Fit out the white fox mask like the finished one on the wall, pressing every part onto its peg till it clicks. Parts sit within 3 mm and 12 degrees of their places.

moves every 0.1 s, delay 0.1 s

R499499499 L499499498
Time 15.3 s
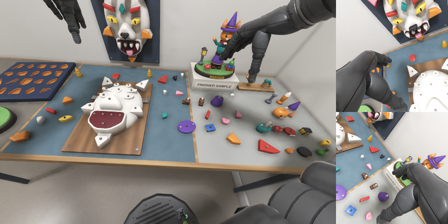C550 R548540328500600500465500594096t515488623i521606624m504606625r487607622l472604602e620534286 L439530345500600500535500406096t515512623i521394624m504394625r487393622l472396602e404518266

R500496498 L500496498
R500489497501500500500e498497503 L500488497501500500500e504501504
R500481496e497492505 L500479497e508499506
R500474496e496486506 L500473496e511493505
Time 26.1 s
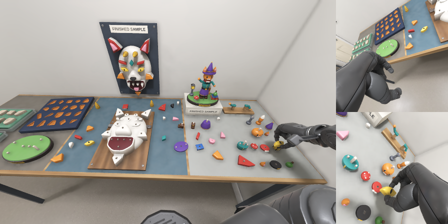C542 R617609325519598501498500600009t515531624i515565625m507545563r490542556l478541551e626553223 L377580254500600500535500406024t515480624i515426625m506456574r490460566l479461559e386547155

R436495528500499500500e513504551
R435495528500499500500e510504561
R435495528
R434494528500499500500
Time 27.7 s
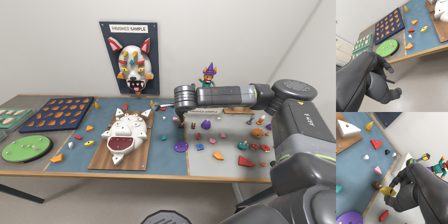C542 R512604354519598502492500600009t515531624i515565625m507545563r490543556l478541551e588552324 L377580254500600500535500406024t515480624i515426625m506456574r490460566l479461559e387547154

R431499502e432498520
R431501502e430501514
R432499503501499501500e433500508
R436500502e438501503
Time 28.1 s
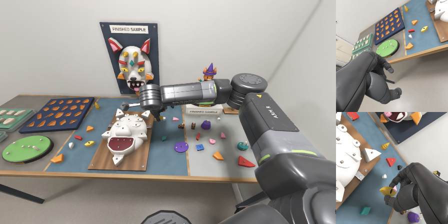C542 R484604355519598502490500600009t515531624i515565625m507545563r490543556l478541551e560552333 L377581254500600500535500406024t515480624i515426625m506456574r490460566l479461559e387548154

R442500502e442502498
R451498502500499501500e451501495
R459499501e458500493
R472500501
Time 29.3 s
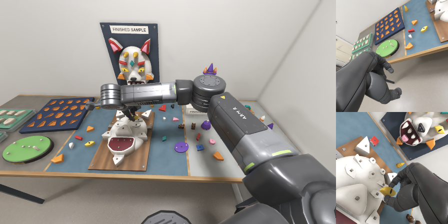C542 R456604355518598503489500599009t515531624i516564625m507545563r490543556l478541551e530552331 L377581254500600500535500406024t515480624i515426625m506456574r490460566l479461559e388547154

R502523500499499499500
R502521501
R502514501
R501509501
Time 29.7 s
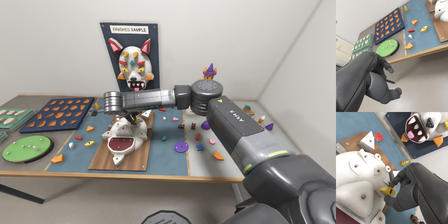C542 R457612355520598502488501599009t515531624i516564625m507545563r490543556l478541551e530556331 L377581254500600500535500406024t515480624i515426625m506456574r490460566l479461559e388547154

R501506500
R501504500
R501504500
R501505500
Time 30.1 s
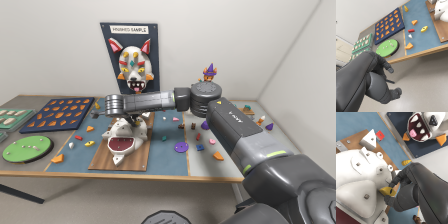C542 R456615356520598502488500599009t515531624i516564625m507545563r490543556l478541551e530558331 L377581254500600500535500406024t515480624i515426625m506456574r490460566l479461559e388547154

R501505500
hold
R500501500
hold
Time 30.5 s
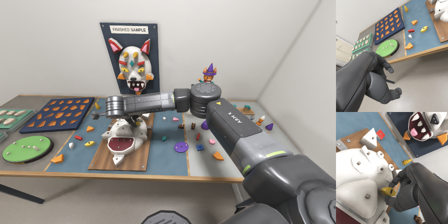C542 R456616356520598502488500599009t514531624i516564625m507545563r490543556l478541551e529559331 L377581254500600500535500406024t515480624i515426625m506456574r490460566l479461559e387547154

hold
R500500500t501505499i500495499
R500499500t501500500i500499500
Rt500499500i500501500
R501499500t500498500i500502500
Rt500498500i500502500
Rt500497500i500503500
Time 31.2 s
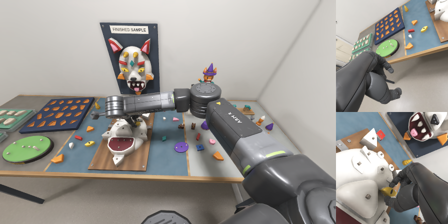C542 R456616355520598502488500599012t514529624i515566626m507545563r490543556l478541551e529559330 L377581254500600500535500406024t515480624i515426625m506456574r490460566l479461559e388547154

Rt500495500i500504500m500499504r500498503l500499503
R501499501t501495500m500500506r500499503
Rm500500506r500498506l501498506
Rm499500506l501499504
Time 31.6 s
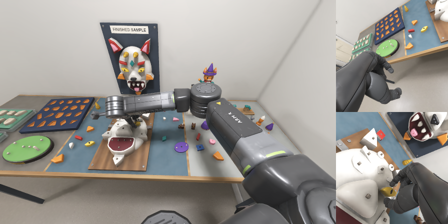C542 R457616356520598502488501599018t514525624i515570626m507544566r490542558l478541553e530559331 L377581254500600500535500406024t515480624i515426625m506456574r490460566l479461559e388547154

Rm499500502l500500502
R501499500m500500502r500500502l500500502
R501495500m500500502r500500502
R501491500t501503500i500496500m500499503r500499503l501499503
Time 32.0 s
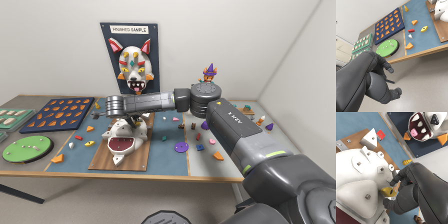C542 R457616356520598502488501599020t515523624i515571626m506544571r490541563l478540557e530559331 L377581254500600500535500406024t515480624i515426625m506456574r490460566l479461559e388547154

R502488501500500505500t500505500i500494500
R504488502499500511500i500493500
R505492503499501514500t500504500i500493500m500500501e526500505
R505496502499500514500t500504500i500493500e524503504
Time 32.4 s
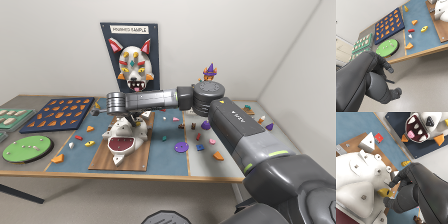C542 R457612356513599502488500599013t515527624i515566626m506543574r490540566l479539560e534558332 L377581254500600500535500406024t515480624i515426625m506456574r490460566l479461559e388547154

R503499501499500509500t500504500i500493500e515503503
Rt500504500i501493500
R500502500t500504500i501493499
Rt500504500i501493499
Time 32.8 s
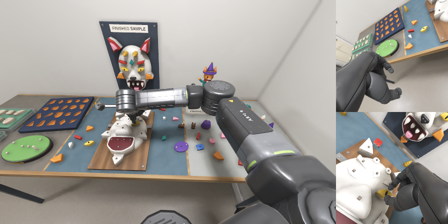C543 R457610356500600500488500599004t515532624i516558626m506543574r490540566l479539560e540558332 L377580254500600500535500406024t515480624i515426625m506456574r490460566l479461559e387547154

R501503501t500504500
R502504501t500505500
R502506501t500505500
R501507500t500505500i500499500
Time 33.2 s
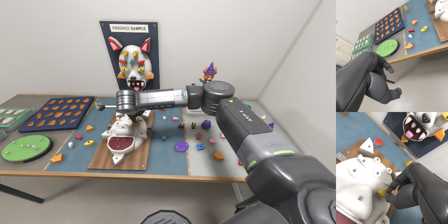C542 R457611356500600500488500599000t515536624i517551625m506543574r490540566l479539560e540558332 L377580254500600500535500406024t515480624i515426625m506456574r490460566l479461559e388547154

R501509500t500505500
R501512500t500504498i500498499
R501515500t501508497i501493498m500500498r500501498l500501498
R501517500m500500497r500500497l501500497
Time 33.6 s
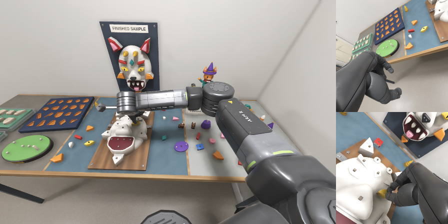C542 R457612357500600501488499599000t515538625i517551626m506543574r490540566l479539560e540559333 L377580254500600500535500406024t515480624i515426625m506456574r490460566l479461559e387547155

R502518500m500500497l501500497
R502517500m500500497r500500497l501500497
hold
Rm500500497r500501498
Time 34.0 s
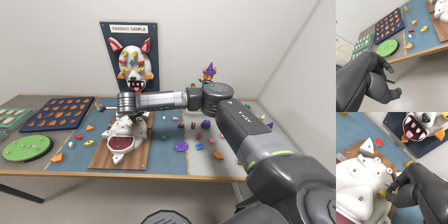C542 R456613357499600502488498599000t514537625i517551625m506543570r490540562l479539556e539560333 L377580254500600500535500406024t515480624i515426625m506456574r490460566l479461559e387547155

Rm500500497r500501498l500501499
R506509498t502507497i501496498m500500498r500501499
R513496496499499499500t501500499i499505500m500500502r500500502l500500501
R526490492499496499500t501490500i499515501m500500506r500498503l501498503e527491502
R540491488499492500500t500485501i498516500m500500506r500498504e543492501
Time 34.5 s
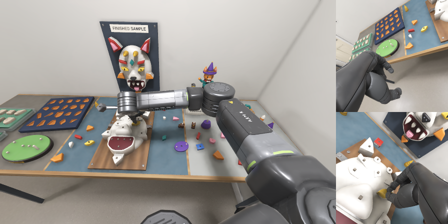C542 R459612356500600501488499599000t515540623i517552626m506543568r490541561l479540555e542559333 L377580254500600500535500406024t515480624i515426625m506456574r490460566l479461559e387547155

R551495485499489500500m500499503r500499503l500499502e556495498
R558501482499487500500m500500502e565497494
R556505482500486500500l500500501
R552511484500486499500r500501501l500501501
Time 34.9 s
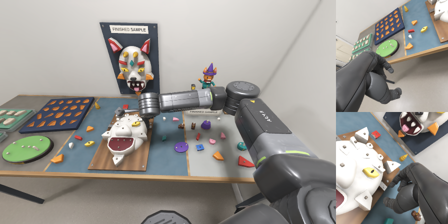C542 R476611350500600501475499597015t515525624i515568626m506543574r490539565l479538558e562558332 L377581254500600500535500406024t515480624i515426625m506456574r490460566l479461559e387547154

R541518489500489499500
R528526493499493500500l500501501
R514524497499497500500
R505514499
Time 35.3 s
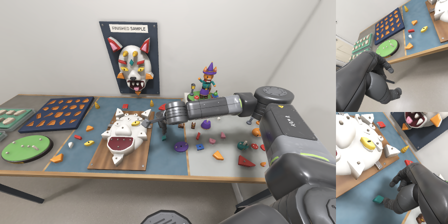C542 R493617345500600501460499592017t515525624i515568626m506543575r491540566l479539559e582560326 L377580254500600500535500406024t515480624i515426625m506456574r490460566l479461559e387547154

hold
hold
hold
hold
